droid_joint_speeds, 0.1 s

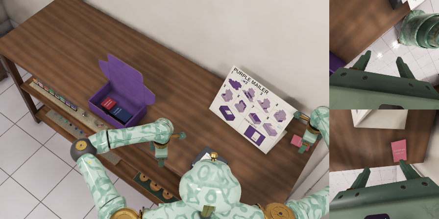R joints 84 71 -72 81 122 -114 -12, 493 -512 108, -2 0 -100, 85 -53 -1, 83. L joints 100 35 -89 115 127 -111 27, 430 118 134, 0 0 -100, -100 0 0, 72. Torso joints 278. Base. Camera -248 151 1493, 56 -3 -83, -3 -100 2

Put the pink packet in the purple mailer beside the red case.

[0.08, -0.73, 0.12, -1.45, -0.30, 0.04, -0.69, 0.24, 0.00, 0.01, 0.00, 0.01, 0.00, 0.00, 0.00, 0.35, 0.000, 0.000, 0.000, 0.00]
